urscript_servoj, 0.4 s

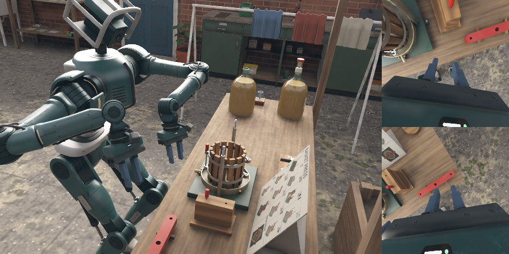R joints 136 95 -120 131 -103 94 54, 364 -416 323, 35 -19 -92, -34 -94 6, 28. L joints 91 4 -98 103 -106 77 71, 380 -93 208, 23 -13 -97, -51 -86 -1, 36. Torso joints 355. Base. Camera 734 -1113 913, -25 85 -46, 95 31 5
servoj([2.3701, 1.6582, -2.0883, 2.2830, -1.8060, 1.6428, 0.9392]) # right
rq_move(191) # right
servoj([1.5817, 0.0660, -1.7131, 1.7934, -1.8422, 1.3461, 1.2424]) # left
rq_move(172) # left
set_torso([0.355])
set_base([0.000, 0.000, 0.0000])

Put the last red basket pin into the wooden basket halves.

servoj([2.3690, 1.6571, -2.0893, 2.2808, -1.8064, 1.6408, 0.9387]) # right
servoj([1.5813, 0.0653, -1.7132, 1.7910, -1.8414, 1.3460, 1.2407]) # left
set_base([0.051, -0.026, 0.0024])
